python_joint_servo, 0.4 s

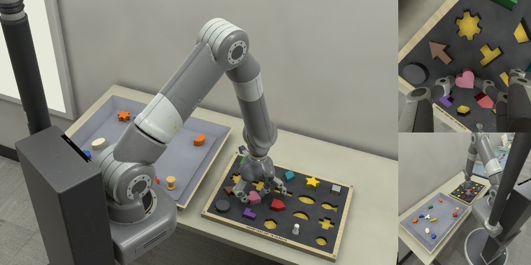R joints 3 44 -1 117 -4 21 7, 532 -28 845, 3 0 -100, 96 -29 3, 39, tips 0 -33 176, 30 106 172, 0 29 178, -30 101 173. Torso joints 839. Base. Camera -369 -734 2042, 52 57 -64, 75 -66 2
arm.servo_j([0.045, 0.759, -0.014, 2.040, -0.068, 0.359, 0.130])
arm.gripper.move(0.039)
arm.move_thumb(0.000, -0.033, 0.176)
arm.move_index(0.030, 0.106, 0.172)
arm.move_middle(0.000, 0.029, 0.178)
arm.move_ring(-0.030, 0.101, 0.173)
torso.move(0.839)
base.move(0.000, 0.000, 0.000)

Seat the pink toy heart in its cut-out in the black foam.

arm.servo_j([0.047, 0.756, -0.014, 2.044, -0.068, 0.358, 0.129])
arm.gripper.move(0.047)
arm.move_thumb(0.000, -0.038, 0.176)
arm.move_index(0.030, 0.105, 0.172)
arm.move_middle(0.000, 0.035, 0.178)
